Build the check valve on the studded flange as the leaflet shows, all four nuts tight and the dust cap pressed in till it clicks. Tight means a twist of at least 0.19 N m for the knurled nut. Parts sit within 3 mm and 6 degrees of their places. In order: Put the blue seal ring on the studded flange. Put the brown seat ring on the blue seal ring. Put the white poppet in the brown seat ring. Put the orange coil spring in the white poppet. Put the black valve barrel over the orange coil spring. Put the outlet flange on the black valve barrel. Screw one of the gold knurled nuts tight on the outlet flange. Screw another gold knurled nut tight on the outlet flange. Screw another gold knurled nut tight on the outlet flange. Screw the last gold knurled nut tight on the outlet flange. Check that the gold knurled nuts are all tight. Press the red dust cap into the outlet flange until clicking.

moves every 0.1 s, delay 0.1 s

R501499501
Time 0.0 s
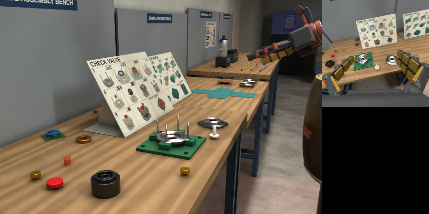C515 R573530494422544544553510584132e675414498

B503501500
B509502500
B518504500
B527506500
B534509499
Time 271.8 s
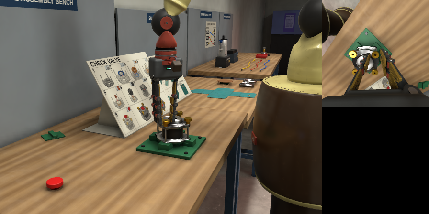C515 R503572478500600500424500435034e561414480

R501498501500444500500
R500498501500445500500
R501498501500445500500
R501499501500445500500
R501499501500445500500
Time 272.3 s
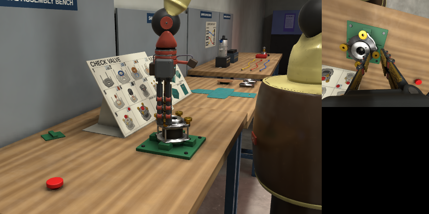C515 R503572478500600500514500401034e561414480

R501498501500445500500
R501498501500444500500
R501499501500444500500
R501499501500445500500
R501498501500445500500
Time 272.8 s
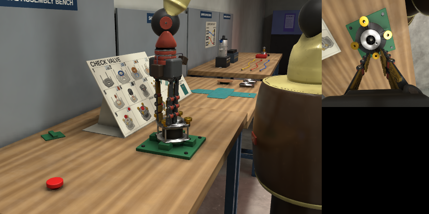C515 R503572478501600500587499450034e560414480

R502498501500445501500
R502499500500444501500
R502499500500448500466
R501498501500467500500
hold
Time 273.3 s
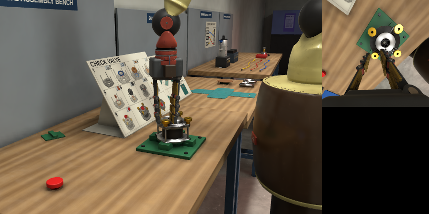C515 R503572477500600500594500535034e560414480

R501499501500498500500
hold
hold
hold
hold
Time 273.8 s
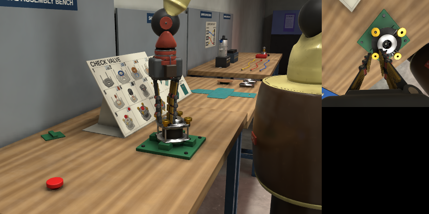C515 R503572478500600500593500537024e560414480

R502498501500504500500
R502498501500523500500
R502498501500544500500
R502498501500555500500
R501498501500557500500
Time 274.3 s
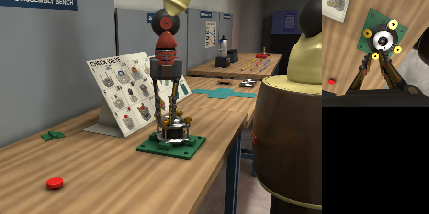C515 R503572478500600500599500485024e561414480

R501498501500557500500
R500498501500557501500
R500498501500556501500
R500498501500556501500
R500498502500557500500
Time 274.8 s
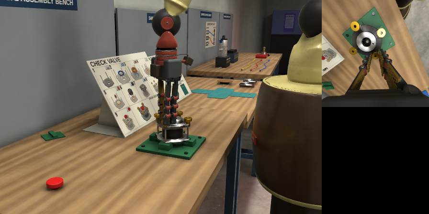C515 R504572477500600500539500408024e561414480

R499498502500557500500
R499498502500557501500
R500498503500558501500
R502498502500558501500
R502498502500557500500
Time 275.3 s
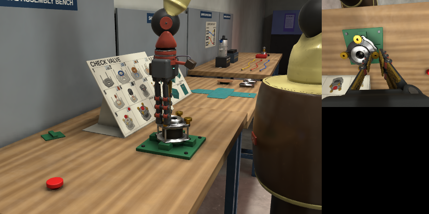C515 R503572477500600500433500426024e560414480

R501498503500557500500
R501498502500557500500
R501498502500558500500
R501498503500558501500
R501498503500558501500
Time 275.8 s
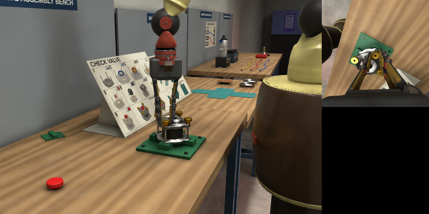C515 R503572477500600500400500510024e561414480

R501498502500557500500
R501499503501558500500
R501499503501554500500
R501498503501534500500
R502498503500514500500
